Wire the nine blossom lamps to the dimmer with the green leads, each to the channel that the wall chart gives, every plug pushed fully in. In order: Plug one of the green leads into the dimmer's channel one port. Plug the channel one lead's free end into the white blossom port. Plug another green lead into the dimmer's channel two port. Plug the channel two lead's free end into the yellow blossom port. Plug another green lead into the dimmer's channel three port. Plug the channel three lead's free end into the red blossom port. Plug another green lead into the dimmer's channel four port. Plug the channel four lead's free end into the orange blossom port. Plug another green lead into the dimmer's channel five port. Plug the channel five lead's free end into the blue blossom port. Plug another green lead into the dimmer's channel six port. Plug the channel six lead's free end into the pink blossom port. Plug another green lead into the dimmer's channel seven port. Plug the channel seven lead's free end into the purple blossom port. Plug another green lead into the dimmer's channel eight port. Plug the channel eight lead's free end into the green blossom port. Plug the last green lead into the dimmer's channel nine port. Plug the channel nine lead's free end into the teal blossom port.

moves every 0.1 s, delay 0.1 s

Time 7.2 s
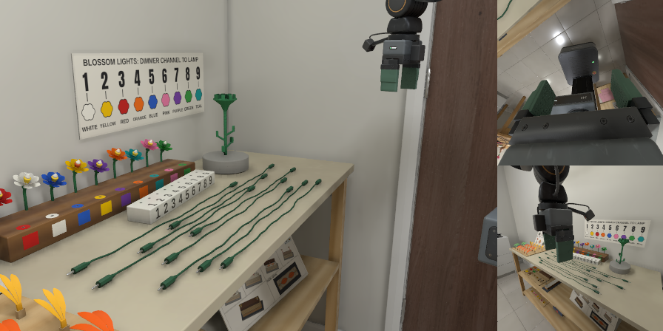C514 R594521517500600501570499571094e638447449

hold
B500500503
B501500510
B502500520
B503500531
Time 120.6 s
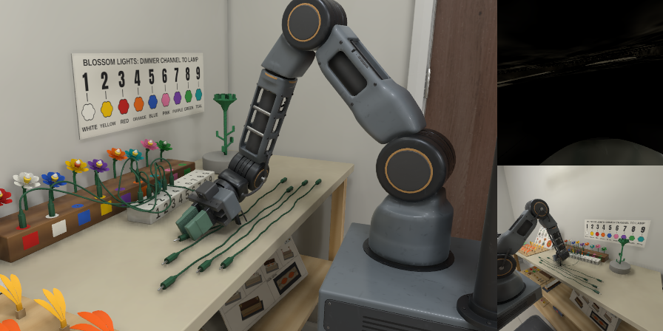C514 R470585454436547439569501428013e532487463

hold
hold
hold
R501495499500499499500
R499487499501498498500
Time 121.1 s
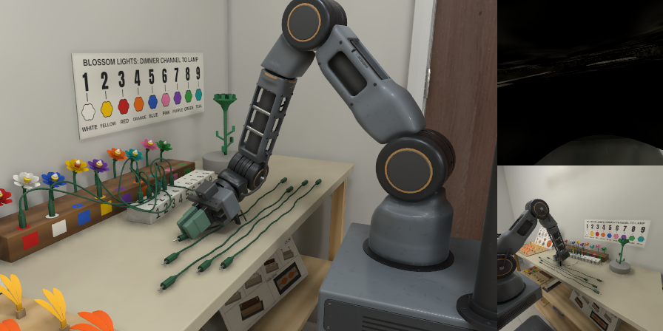C514 R470585454436547439569500428010e532486463

R492475502504493496500
R484466505508486493500
R477462508512480491500
R473462509515477490500
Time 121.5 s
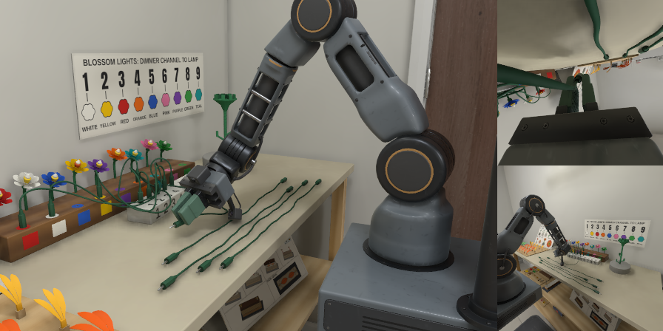C514 R465574455450557435579500439010e536481458

R471465509518476490500
R470466508520475491500
R469466507521474493500
R468467507521474496500
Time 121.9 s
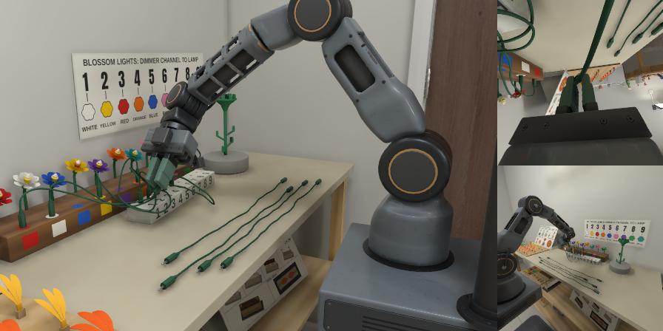C514 R453558459482579442596500471010e529485455

R468468507522473498500
R468469506523472500500
R468471505523471503500
R470474505523471505500
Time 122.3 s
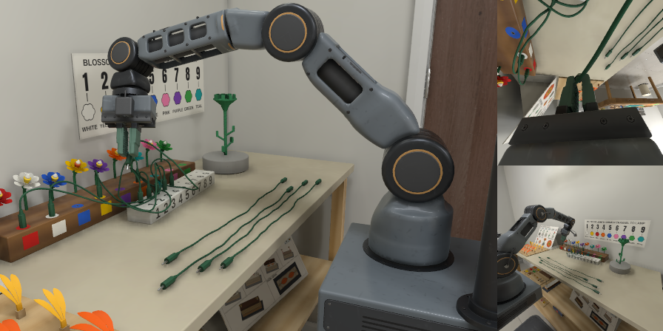C514 R439544462503595468599500511010e516496452

R471478505523471507500
R471483505522471510500
R472491506521471513500
R474499507520470515500
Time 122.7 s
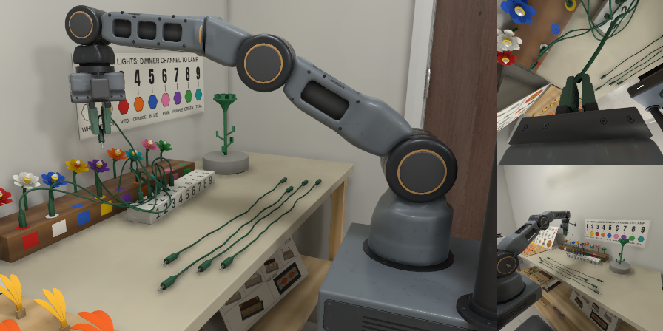C514 R427536464498600502586500551010e509505446

R476513507518470517500
R479528507515473517500
R484544507511478515500
R488554505508483512500
